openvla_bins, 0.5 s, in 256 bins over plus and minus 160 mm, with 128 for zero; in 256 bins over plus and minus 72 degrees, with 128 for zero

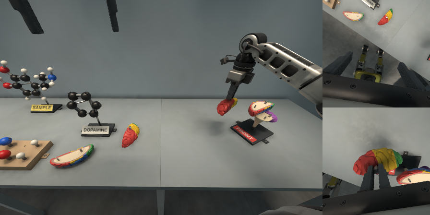R 310 -51 521, -1 80 60, 76 -38 52, 12. L -145 -143 201, 0 80 60, 93 -22 29, 110. Base. Camera 486, 0 -80 -60

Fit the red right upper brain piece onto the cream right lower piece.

226 104 115 128 145 140 0 128 128 128 128 128 128 255 128 128 128
